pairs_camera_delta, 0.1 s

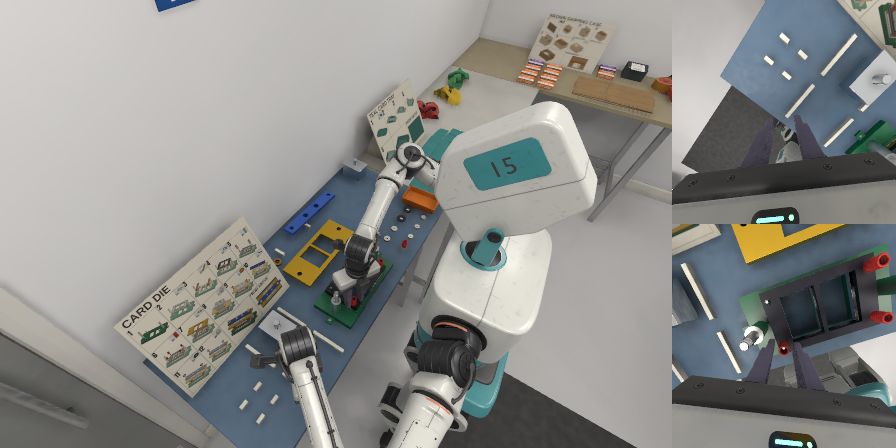R 55 234 1052, -1 66 75, 87 -36 33, 34. L -78 400 838, -2 66 75, -23 -73 64, 38. Base. Camera 1896, 2 -66 -75

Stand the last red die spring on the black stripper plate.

R: position x=+0 y=-17 z=-19 rotation rx=+0.0 ry=+0.0 rz=+0.1 | L: position x=+0 y=+0 z=+0 | base forward=+0 left=+0 turn_left=+0.0
